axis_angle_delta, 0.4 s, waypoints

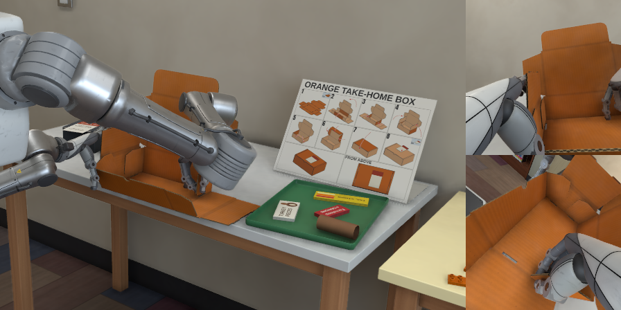R 636 -146 788, 4 -25 -97, -2 97 -25, 0, tips 17 42 133, 24 56 131, 6 57 130, -14 122 130. L 549 90 827, 59 -39 -71, -81 -32 -50, 104, tips 6 39 115, 26 -144 111, 6 -143 113, -11 -143 108. Base. Camera -625 -1091 1394, 79 53 -31, 57 -82 4

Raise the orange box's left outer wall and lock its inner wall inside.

right position: -0.3 -0.4 -1.5; rotation: -0.82 0.57 0.00 3.5; thumb: 0.4 1.9 -0.8; index: -0.1 -0.4 -0.2; middle: 0.0 -0.9 -0.5; ring: 0.0 -0.1 0.1
left position: 0.9 0.4 0.5; rotation: 0.77 0.24 -0.59 0.9; thumb: 0.0 0.0 0.0; index: -0.1 1.3 1.2; middle: 0.0 1.3 1.1; ring: 0.0 1.1 1.1
base: 0.0 0.0 0.0
